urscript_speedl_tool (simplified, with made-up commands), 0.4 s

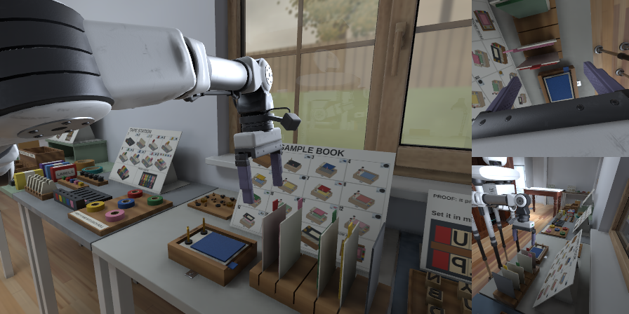R 58 174 499, 11 99 -7, -59 1 -81, 110. Base. Camera 392, 0 21 98, 100 1 0

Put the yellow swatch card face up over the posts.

speedl(in_tool([0.224, -0.039, 0.048, -0.02, 0.17, 0.02]), a=5)
rq_move(0)
set_base([0.000, 0.000, 0.000])
